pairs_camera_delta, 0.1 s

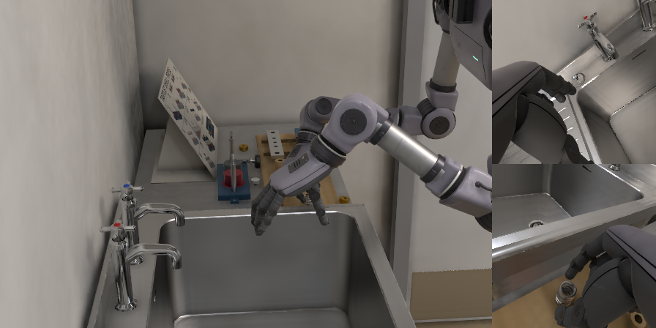R 165 82 2003, 26 95 14, -79 30 -53, 20, tips 15 21 124, 23 70 126, 5 43 74, -11 40 66, -27 37 59. L 81 101 1340, 3 92 40, 100 -4 3, 96, tips 15 12 123, 26 -105 124, 5 -106 125, -16 -106 122, -40 -102 103. Base. Camera 923, -3 -92 -40

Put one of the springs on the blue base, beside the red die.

R: position x=+0 y=+0 z=+0 rotation rx=+0.0 ry=+0.0 rz=+0.1 grip=+1 thumb thumb_x=+0 thumb_y=+1 thumb_z=+0 index index_x=+0 index_y=+0 index_z=+0 middle middle_x=+0 middle_y=+0 middle_z=+0 ring ring_x=+0 ring_y=+0 ring_z=+0 little little_x=+0 little_y=+0 little_z=+0 | L: position x=+0 y=+0 z=+0 | base forward=+0 left=+0 turn_left=+0.0
